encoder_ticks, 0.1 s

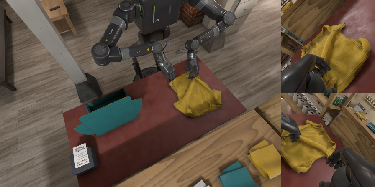R joints 80 52 -95 133 41 -69 70, 383 -126 151, 0 0 -100, 94 34 0, 47, tips 15 16 124, 21 78 125, 4 77 126, -13 78 122, -27 81 109. L joints 60 38 -94 120 21 -72 78, 385 72 37, 0 0 -100, -96 27 0, 47, tips 15 -16 124, 21 -78 125, 4 -78 125, -13 -73 122, -28 -78 110. Torso joints 339. Base. Camera 822 -502 932, -45 18 -88, 44 89 -5
2956,2642,971,3562,2517,1258,2844,47,15,16,124,21,78,125,4,77,126,-13,78,122,-27,81,109,2730,2486,977,3417,2284,1230,2933,47,15,-16,124,21,-78,125,4,-78,125,-13,-73,122,-28,-78,110,339,0,0,2048

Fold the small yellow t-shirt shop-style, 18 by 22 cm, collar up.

2957,2642,972,3563,2517,1257,2844,47,15,16,124,21,78,125,4,77,126,-13,78,122,-28,80,110,2744,2495,979,3429,2301,1233,2920,48,15,-15,124,21,-78,125,4,-78,125,-12,-79,122,-28,-80,110,339,0,0,2048
